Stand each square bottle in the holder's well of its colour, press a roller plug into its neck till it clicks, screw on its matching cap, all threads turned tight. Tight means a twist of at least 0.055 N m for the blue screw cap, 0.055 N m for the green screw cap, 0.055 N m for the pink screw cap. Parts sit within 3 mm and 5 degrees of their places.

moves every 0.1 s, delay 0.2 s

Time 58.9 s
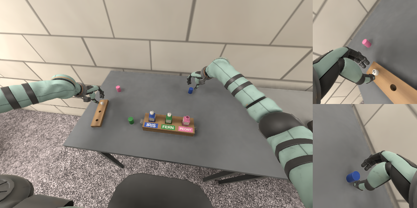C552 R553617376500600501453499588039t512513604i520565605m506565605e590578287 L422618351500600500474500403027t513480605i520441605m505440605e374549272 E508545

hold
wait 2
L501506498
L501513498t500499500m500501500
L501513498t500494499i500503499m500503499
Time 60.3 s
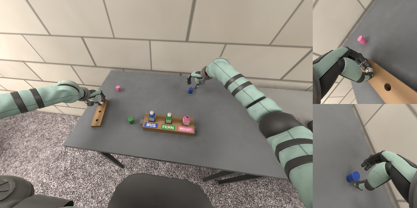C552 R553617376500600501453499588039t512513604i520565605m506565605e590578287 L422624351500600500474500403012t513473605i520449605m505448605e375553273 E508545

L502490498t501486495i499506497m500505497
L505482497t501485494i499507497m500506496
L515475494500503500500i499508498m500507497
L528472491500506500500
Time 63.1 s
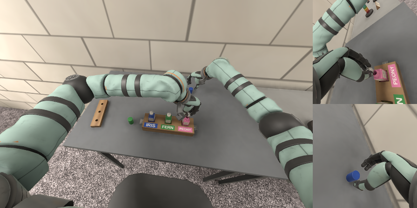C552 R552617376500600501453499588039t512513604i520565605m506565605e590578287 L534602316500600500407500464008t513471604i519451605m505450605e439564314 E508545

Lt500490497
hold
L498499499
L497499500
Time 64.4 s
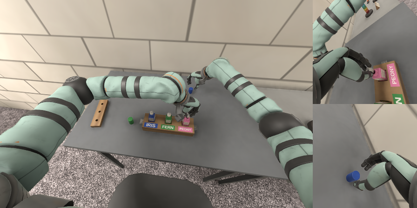C552 R552617376500600501453499588039t512513604i520565605m506565605e590578287 L533604316500600500407500464008t513472604i520452605m505450605e438565314 E508545

L500506499
L500507499t502487496
L500508500t502485495i498506499m500506498
L500508500t502484494i498506498m500507497
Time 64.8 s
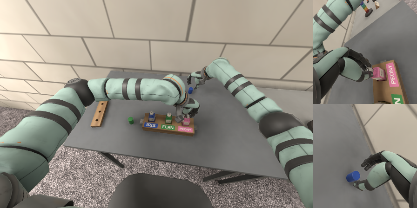C552 R553617376500600501453499588039t512513604i520565605m506565605e590578287 L534606317500600500407500464008t512472604i520452605m505450605e438568314 E508545

Li498507498
L499506500500500501500
hold
hold
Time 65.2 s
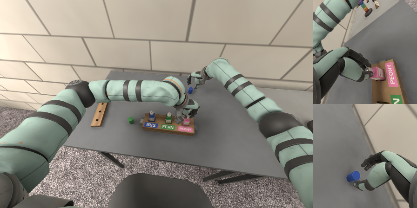C552 R553617376500600501453499588039t512513604i520565605m506565605e590578288 L534607317500600500407500464008t513471604i520452605m505450605e439568314 E508545

R499507500 L499502499t501492498i499503499m500503499
R499514501t501503500i500498500m500498500 L499499499t500499500i500499500m500500501
R499514500t501504500i500499500m500499500 L499499499t500501500m500499500
R499511499t501508499i500496500m500497499 Lt500502500i500498500m500498500
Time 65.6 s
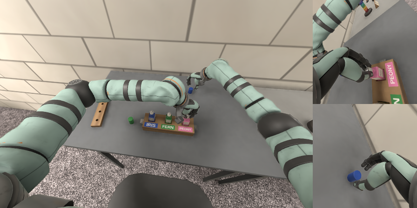C552 R552620376500600501453499588039t512513604i520565605m506565605e589579287 L534607317500600500407500464008t513472604i520452605m505450605e438568314 E508545

R499506499t500504500i500496500m500496500 Lt500502500i500498500
R499502498t500504500i500491500m500496500 Lt500503500i500497500m500497500
R499500498t500502501i500496501m500496501 Lt500505500i500492500m500494500
R500499499t500503500i500496500m500496500 Lt500504500i500494500m500495500
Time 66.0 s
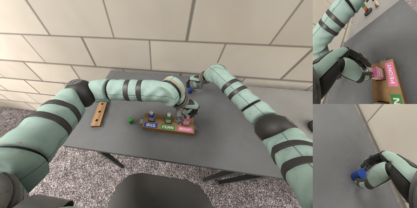C552 R552624376500600500453499588028t513519604i520560605m506561605e588581287 L534607316500600500407500464014t513475604i520449605m505447605e438568313 E508545

Rt500503500i500497500m500496500
Rt500501500i500498500m500499500
Rt500507498i500496499m500498499
Rt501512496i499493498m500496498
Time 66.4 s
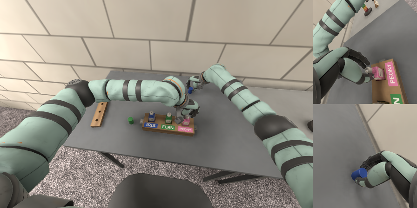C552 R552625376500600501453499588022t513521604i520557605m505557605e588581286 L534607316500600500407500464023t512478604i520443605m505443605e438568313 E508545

R499498498t500508498i499495499m500497499
R498498498t501507499i499495499
Rt501508498i499494498m500497499
hold
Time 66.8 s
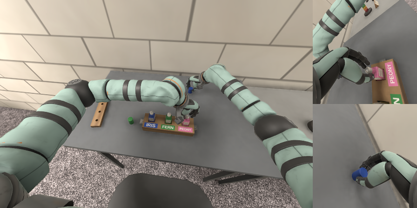C552 R552625376500600501453499588020t513524604i520556605m506556604e588581286 L534607316500600500407500464023t512478604i520443605m505443605e438568313 E508545

Rt501510498i499493498m500496499
hold
R499492498500496500500 L498491499
R498480497500488500500 L496478499
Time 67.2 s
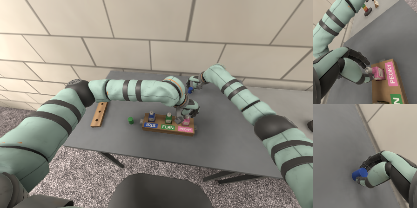C552 R552625376500600501453499588019t513524604i520556605m506556604e588581286 L534607316500600500407500464023t512478604i520443605m505443605e438568313 E508545

R491471491500479500500 L484473497
R481468482500473500500 L467478496
R472471473500469499500t502511497i499492499 L454485495
R466477468500468500500t502513496i499492498m499495498 L449491494
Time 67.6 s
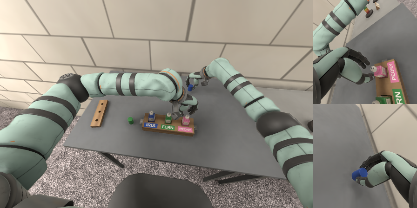C552 R549616373499600500434499575019t513524604i520556605m506555604e588578287 L528599316500600500407500464023t512478604i520443605m505443605e435563314 E508545

R463482466500468500500t502515495i499491497m499494498 L448493494
R463484466500468500500 L449494495
R463484466499468500500i498490497m500494498 L450495495
R463484465499467500500 L450495494e451493470
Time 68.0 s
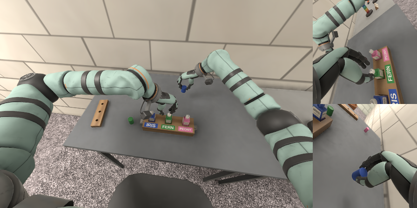C552 R535607360500600502407500536018t513524604i520555605m505555604e588577288 L507595314500600501407501464023t512478604i520443605m505443605e415559310 E508545

R463484465499467500500 L449494494
R463484465499468500500 L449494494
R464484465499468500500 L450494494
R464484465500468500500 L450494494
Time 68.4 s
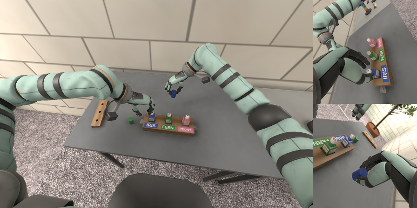C552 R517600344500600501402500482018t513524604i520555605m505555604e580574293 L483593312500600501407501464023t512478604i520443605m505443605e388552292 E508545

R464487465500468500500 L450494495
R464491464499468500500 L450494495
R468497469499471500500 L450494494
R476506476500476500500 L451494494
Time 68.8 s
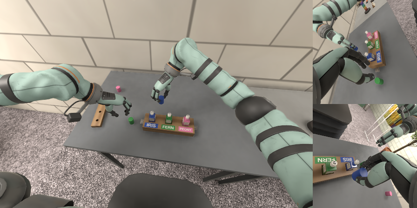C552 R503595331500600501418500443018t513524604i520555605m505555604e572570296 L463591310500600500407500464023t512478604i520443605m505443605e377543275 E508545

R486508485500484500500 L456494495
R496504493 L465494497
L477495498
R502499499500500500500 L491497498
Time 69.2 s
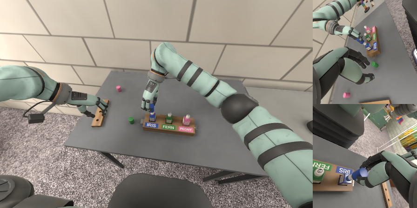C552 R494598323500600501439500421018t513524604i520555605m505555604e561569298 L443589308500600500407500464023t512478604i520443605m505443605e374523253 E508545

hold
hold
hold
hold
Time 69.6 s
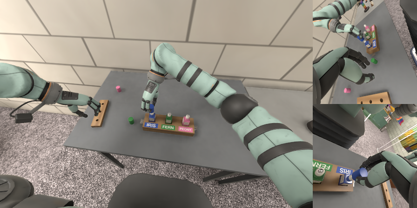C552 R494598323500600501439500421018t513524604i520555605m505555604e560569297 L439589308500600500407500464023t512478604i520443605m505443605e375518248 E508545

R502499499 L502499498
L502499498
L502499498
hold
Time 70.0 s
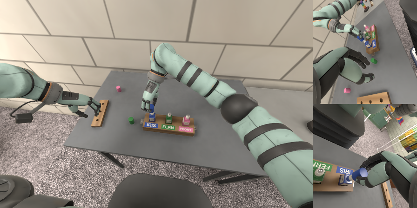C552 R494598323500600501439500421018t513524604i520555605m505555604e560569297 L439589308500600500407500464023t512478604i520443605m505443605e375518248 E508545

hold
R502500498t501517495i499488497m500493498
R503502498t501518494
R502507499t501519494m500492498
R501511499t501515495i498490497m500494498
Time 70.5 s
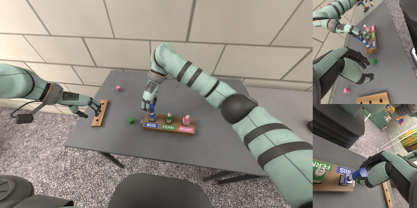C552 R494598323500600501439500421018t513524604i520555605m505555604e560569297 L439589308500600500407500464023t512478604i520443605m505443605e375518248 E508545

R501511499t501510498i498493498m500496499
R501509499t501508498i499494498m500497499
R501506499t501507498m500498499
R501503498500501500500t501507499i499495499
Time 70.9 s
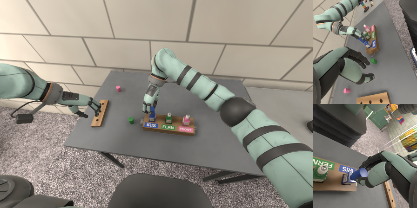C552 R495603323500600501439500421018t512524604i520555606m505555605e560572296 L439589308500600500407500464023t512478604i520443605m505443605e375518248 E508545

R501501498500508500500t501506499i499496499m500499500
R501500499500517500500t501508499i499495499
R501499499500531500500t502508498m500498499
R501499499501543500500e528524488
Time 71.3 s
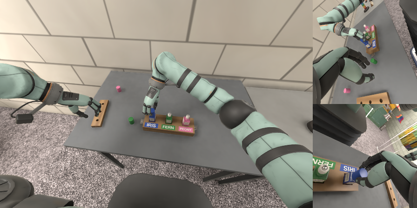C552 R495605323500600500435500424019t512523605i520555606m505555605e561574296 L439589308500600500407500464023t512478604i520443605m505443605e375518248 E508545

R502500499500548501500t502507498m500498499
R502499499500549501500
R501499499500549501500t502509498i499494498m500497499e521513488
R500499499500549501500t502512497i498493498m500496499
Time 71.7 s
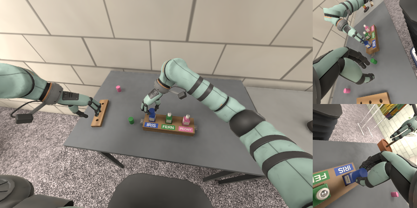C552 R495605323500600500404501472019t512523604i520555606m505555605e572582291 L439589308500600500407500464023t512478604i520443605m505443605e375518248 E508545

R501499499500548501500t502513497i498492498e508506494
R501499498500548500500m500495499
R501499499500549500500e491502502
R501499499500549501500t502511497m500496499
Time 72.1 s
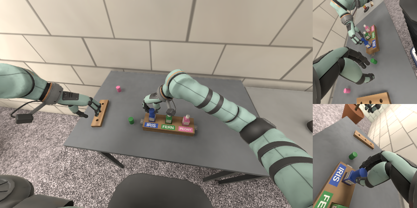C552 R495605323500600500415500552018t513524604i520555606m505555605e579586288 L439589308500600500407500464023t512478604i520443605m505443605e375518248 E508545

R500499499500548501500t501509498i499493498m500497499
R500499499500549500500t501507498i499494498m500498499
R500499498500549500500t501506499i499495499m500499500e468481514
R500499498500546499500t501505499e474452524
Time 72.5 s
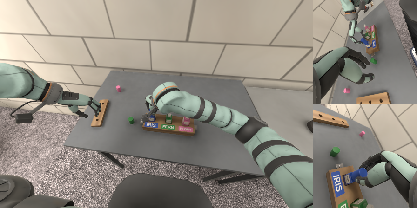C552 R495605323499600500463500593019t513524605i520555606m505555605e573586289 L439589308500600500407500464023t512478604i520443605m505443605e375518248 E508545

R501498500500536499500t501507499e480441523
R502498500500527500500t501507498e484447515
R501498498500522500500t501506498e483449510
R499499496499520500500t501505499i500496499m500499500e473420507
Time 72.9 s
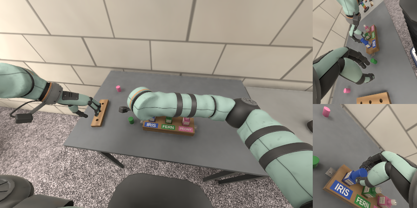C552 R495605323500600501527499596020t513523605i520555606m505555605e563570297 L439589308500600500407500464023t512478604i520443605m505443605e375518248 E508545

R500499498499518500500t500503500i500497500m500500499e464404497
R502497501500514501500t500501500i500499500m500499500e470432490
R502497501500509501500t500499500i499501500m500501500e480467491
Rt500499500i499502500m500501500
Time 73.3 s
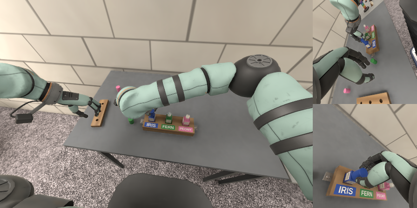C552 R495605322500600501558499582020t513522605i520555606m505556605e548531298 L439589308500600500407500464023t512478604i520443605m505443605e375518248 E508545

Rt500498500i500502500m500502500
Rt501498500i500503500m500503500
Rt501494500i500506499m500506500
Rt500496500m500504500
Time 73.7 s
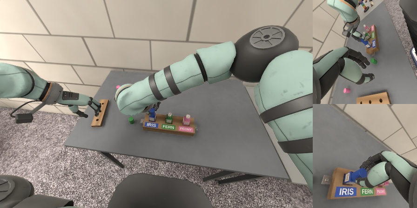C552 R495605323500600501562500578023t512521605i520557606m505557605e547528297 L439589308500600500407500464023t512478604i520443605m505443605e376518248 E508545

Ri500503500m500503500
Ri500501500
R501498499500494500500
R501498499500476500500
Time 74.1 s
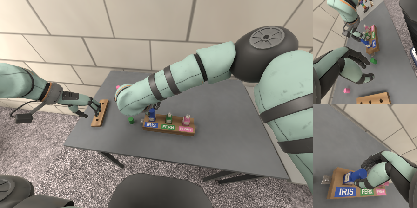C552 R495605323500600501562500578032t513517605i520562605m505561605e547528297 L439589308500600500407500464023t512478604i520443605m505443605e376518248 E508545

R501499499500459500500
R502499499500452500500
R502499499500451500500
R501499499500452500500
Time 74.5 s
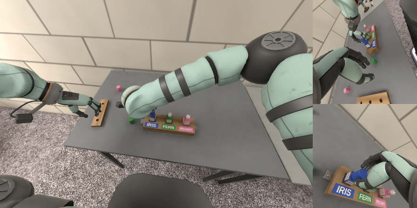C552 R495605323500600500524500597033t513516605i520562605m505562605e562534299 L439589308500600500407500464023t512478604i520443605m505443605e376518248 E508545

R500499499500452501500e543520495
R501498499500451501500
R501498499500451501500
R501498499500451501500
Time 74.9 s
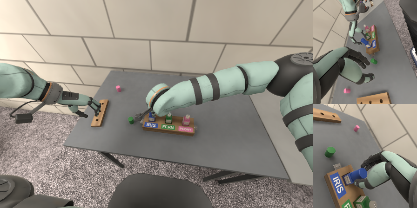C552 R494605322501600500461500592033t513516605i520562605m505562605e576541298 L439589308500600500407500464023t512478604i520443605m505443605e375518248 E508545

R501499499500451500500
R500499500500452501500
R500498500500452501500
R500498500500451500500
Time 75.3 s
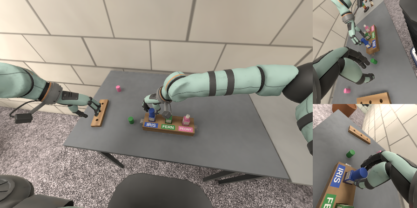C552 R495605322501600501405501532033t513516605i520562605m505562605e585546296 L439588308500600500407500464023t512478604i520443605m505443605e375518248 E508545

R501498499500451500500
R500498498500451501500
R500499498500456501500t500505500i500496500m500496500
R500498498500470500500t500506500i500495500m500495500
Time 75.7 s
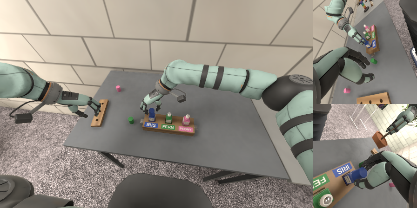C552 R495605323500600501408501461033t513516605i520562605m505562605e576556298 L439588308500600500407500464023t512478604i520443605m505443605e375518247 E508545

R501498498500484499500t500506500i500495500m500495500
R502499498501494499500t500503500
Rt500507498i500497499m500497499
Rt501514496i500493498m500494498
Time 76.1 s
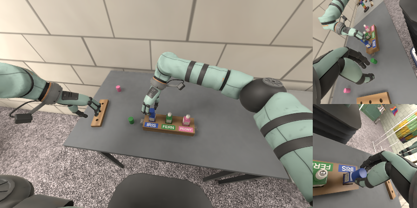C552 R495605322499600500430500428023t513522605i520558605m505557605e568557299 L439588307500600500407500464023t512478604i520443605m505443605e376518247 E508545

Rt502520493i499490497m500491496
R500498499
R500499499500502500500t501512497i499492499m500493498
R501500499500510500500i499492498m500494498
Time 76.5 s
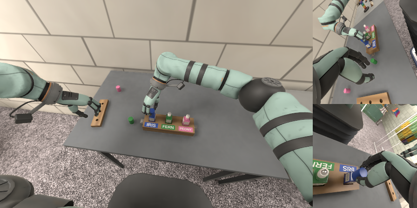C552 R495605322500600501430500428018t513525604i520556605m505556605e568557299 L439588307500600500407500464023t512478604i520443605m505443605e375518248 E508545

R501500499500520500500
R502500499500534500500t502514496e527496495
R502500499500544500500t503516495m499493498
R501500499500548501500t503517495i499492498
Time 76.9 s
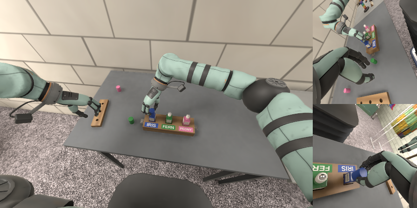C552 R495605322500600501420501440019t512524604i520555605m506555605e572557299 L439588307500600500407500464023t512478604i520443605m505443605e376518248 E508545

R501500499501549501500t503518494m499492497
R501500498501548501500
R500500498500547501500t503516494i498491497m500493497
R500500498499547501500t503516495
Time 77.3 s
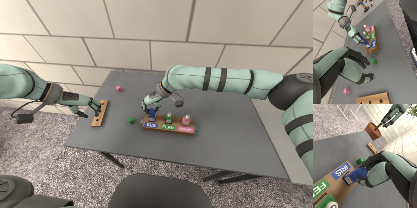C552 R495606323501600501401501515018t512525604i521556605m505555605e585545296 L439589308500600500407500464023t512478604i520443605m505443605e375518248 E508545

R501499498500548501500
R500499499501549501500
R500499499501549500500t503518494i498490497
R500499499501549500500e459486507
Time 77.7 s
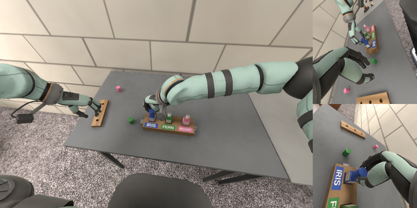C552 R495606323500600499435501576018t513524604i520556605m505555604e580540298 L439589308500600500407500464023t512478604i520443605m505443605e375518248 E508545

R500499499501549500500
R500499499501549499500
R500499500500549499500
R501499499500549500500
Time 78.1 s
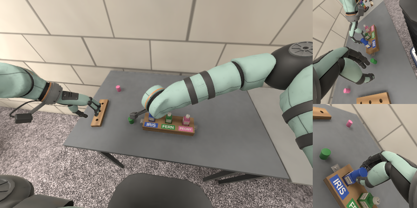C552 R495605322499600500494500600018t513524604i520556605m505554604e566534299 L439588308500600500407500464023t512478604i520443605m505443605e375518248 E508545

R501499498500545499500t502513496i499493498m500495498e446473485 Le499501501
R501499499500530499500t501504499i500498499m500499499e455473483
R501498500501514499500t500499500i500501500m500501500e473484488
R501498499501505500500t500499500i500501500m500501500
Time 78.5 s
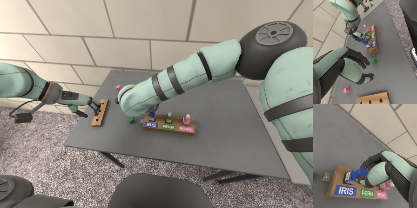C552 R495606322499600500561501579018t513524604i520556605m505554604e545524296 L439588308500600500407500464023t512478604i520443605m505443605e375518248 E508545

Rt500498500i500502500m500502500
Rt500498500i500503500m500502500
Rt500496500i500504500m500504500
Ri500503500m500503500
